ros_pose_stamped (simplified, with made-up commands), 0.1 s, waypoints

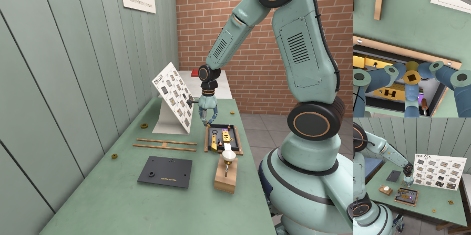R 302 -216 98, 1 0 -100, -25 -97 0, 17, tips 0 -17 146, 14 8 146, -14 8 146. Base. Camera 290 495 524, 20 -85 -49, -98 -20 -6
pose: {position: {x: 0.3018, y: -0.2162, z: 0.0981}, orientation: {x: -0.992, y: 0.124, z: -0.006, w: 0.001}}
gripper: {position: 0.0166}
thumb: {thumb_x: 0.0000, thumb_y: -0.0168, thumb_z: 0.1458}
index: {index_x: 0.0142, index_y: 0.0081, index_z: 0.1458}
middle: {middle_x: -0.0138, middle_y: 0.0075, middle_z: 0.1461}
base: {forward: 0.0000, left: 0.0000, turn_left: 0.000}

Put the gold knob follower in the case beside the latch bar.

pose: {position: {x: 0.2881, y: -0.2293, z: 0.0990}, orientation: {x: -0.978, y: 0.210, z: -0.004, w: -0.002}}
gripper: {position: 0.0026}
thumb: {thumb_x: 0.0000, thumb_y: -0.0076, thumb_z: 0.1418}
index: {index_x: 0.0016, index_y: 0.0012, index_z: 0.1390}
middle: {middle_x: -0.0026, middle_y: -0.0012, middle_z: 0.1391}
base: {forward: 0.0004, left: 0.0007, turn_left: 0.000}
